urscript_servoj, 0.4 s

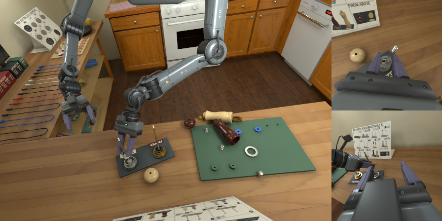R joints 15 42 -41 87 -9 15 38, 580 -171 186, 70 69 -18, 70 -71 0, 78. L joints 26 8 -54 74 14 -53 -142, 613 8 104, 70 -7 -71, -10 -99 0, 32. Torso joints 700. Base. Camera 898 328 686, -64 -28 -71, -29 95 -11
servoj([0.2576, 0.7417, -0.7199, 1.5138, -0.1489, 0.2679, 0.6685]) # right
rq_move(43) # right
servoj([0.4545, 0.1322, -0.9491, 1.2888, 0.2438, -0.9180, -2.4768]) # left
rq_move(167) # left
set_torso([0.700])
set_base([0.000, 0.000, 0.0000])

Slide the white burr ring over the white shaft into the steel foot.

servoj([0.4611, 0.0890, -0.9836, 1.1086, 0.2471, -0.7797, -2.4318]) # left
rq_move(254) # left
set_base([0.000, 0.000, 0.0001])
